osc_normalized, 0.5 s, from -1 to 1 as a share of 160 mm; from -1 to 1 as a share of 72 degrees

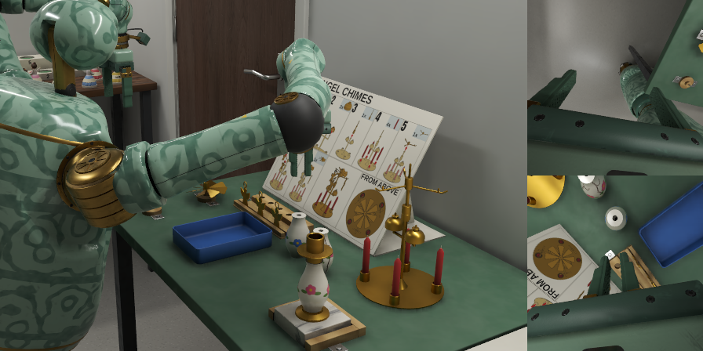R 546 -185 156, -7 -15 -99, -89 45 -1, 16. L 390 366 202, 0 0 -100, 0 -100 0, 110. Base. Camera -239 -1266 636, 51 79 -35, 84 -54 1

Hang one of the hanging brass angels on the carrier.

[-0.075, 0.426, -0.288, -0.030, 0.021, -0.116, 0.71, 0.000, 0.000, 0.000, 0.000, 0.000, 0.000, -1.00, 0.000, 0.000, 0.000]
